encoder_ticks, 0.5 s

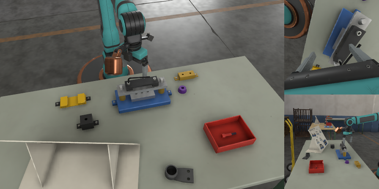R joints 3 -7 106 -1 81 59, 585 -28 144, 0 -1 -100, 88 47 -1, 106. Base. Camera 1307 -263 810, -63 23 -74, 37 93 -3
2078,1973,3257,2039,2964,2724,106,0,0,2048

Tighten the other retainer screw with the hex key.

2146,2053,3176,2046,2962,2764,110,0,1,2050
